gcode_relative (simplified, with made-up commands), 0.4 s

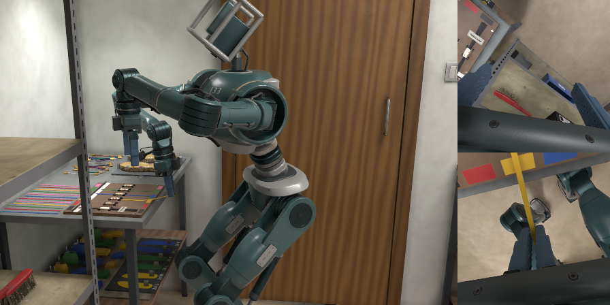R 251 -21 45, -14 8 -99, -45 -89 0, 7. L 401 162 231, 0 0 -100, 0 100 0, 110. Base. Camera 582 1465 582, -33 -91 -26, -94 34 0

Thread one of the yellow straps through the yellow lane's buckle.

T1 G91 G1 X21.8 Y-10.8 Z-9.4 A-0.9 B-2.1 C0.0 S7.3
